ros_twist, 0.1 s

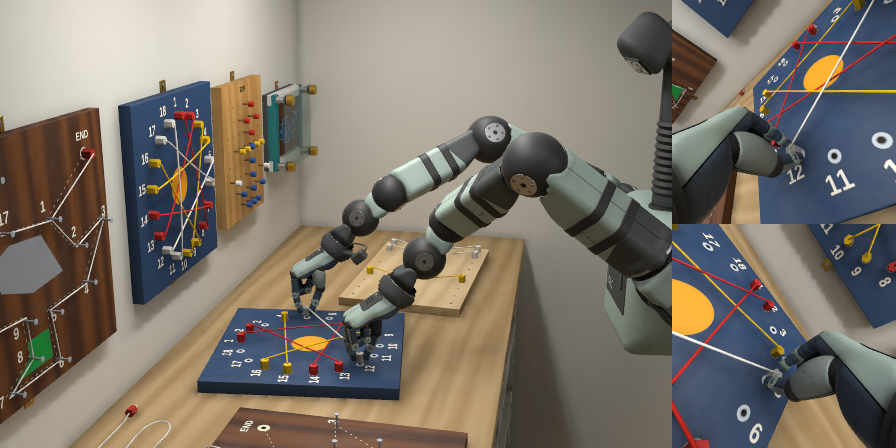R 676 -122 864, 4 4 -100, 99 11 4, 1, tips 15 30 105, 13 50 106, 6 37 53, -8 36 47. L 556 82 861, 4 -3 -100, -98 -21 -3, 0, tips 15 -31 105, 13 -51 106, 6 -38 52, -9 -36 47. Base. Camera 453 1466 1482, 10 -96 -27, -99 -10 -1

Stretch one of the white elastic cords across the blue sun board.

right_twist: {linear: {x: 0.000, y: 0.000, z: 0.000}, angular: {x: 0.01, y: -0.02, z: 0.66}}
right_gripper: {position: 0.000}
right_thumb: {thumb_x: 0.000, thumb_y: 0.000, thumb_z: 0.000}
right_index: {index_x: 0.000, index_y: 0.000, index_z: 0.000}
right_middle: {middle_x: 0.000, middle_y: 0.000, middle_z: 0.000}
right_ring: {ring_x: 0.000, ring_y: 0.000, ring_z: 0.000}
left_twist: {linear: {x: -0.002, y: 0.000, z: -0.006}, angular: {x: 0.00, y: -0.01, z: -0.62}}
left_gripper: {position: 0.000}
left_thumb: {thumb_x: 0.000, thumb_y: 0.000, thumb_z: 0.000}
left_index: {index_x: 0.005, index_y: 0.010, index_z: -0.006}
left_middle: {middle_x: 0.000, middle_y: 0.000, middle_z: 0.000}
left_ring: {ring_x: 0.000, ring_y: 0.000, ring_z: 0.000}
cmd_vel: {linear: {x: 0.000, y: 0.000}, angular: {z: 0.00}}
